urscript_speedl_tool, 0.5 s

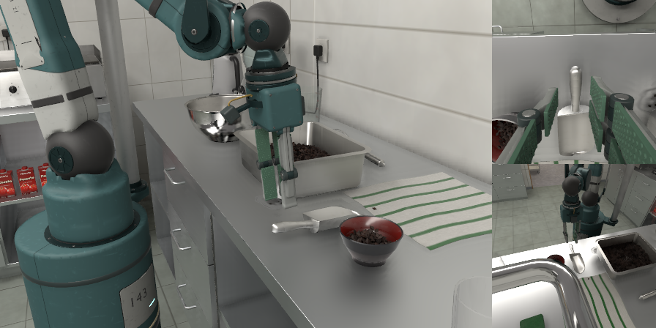R 58 355 813, 9 100 2, -33 1 95, 43. Camera 460, -1 34 94, 100 4 0

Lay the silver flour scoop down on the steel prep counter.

speedl(in_tool([0.030, -0.004, -0.125, 0.00, 0.00, 0.00]), a=5)
rq_move(114)
